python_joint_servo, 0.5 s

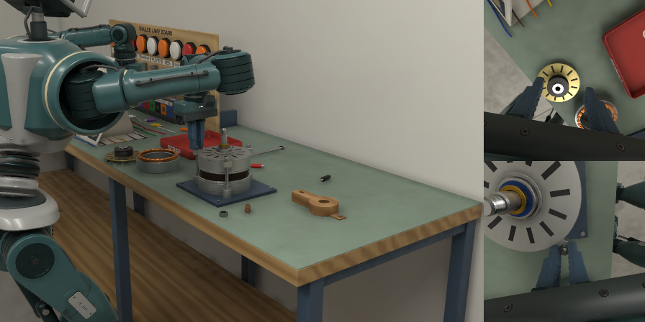R joints 102 39 -99 118 97 -84 -19, 380 -122 967, 0 0 -100, -99 -11 0, 12. L joints 100 67 -88 121 99 -97 -80, 379 275 1018, 2 0 -100, 71 -71 1, 56. Torso joints 380. Base. Camera -466 -1493 1412, 56 77 -29, 81 -59 0
right.servo_j([1.777, 0.684, -1.736, 2.058, 1.700, -1.468, -0.328])
right.gripper.move(0.012)
left.servo_j([1.750, 1.164, -1.530, 2.107, 1.725, -1.700, -1.403])
left.gripper.move(0.056)
torso.move(0.380)
base.move(0.000, 0.000, 0.000)

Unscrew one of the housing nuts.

right.servo_j([1.779, 0.686, -1.737, 2.059, 1.693, -1.468, -0.325])
right.gripper.move(0.022)
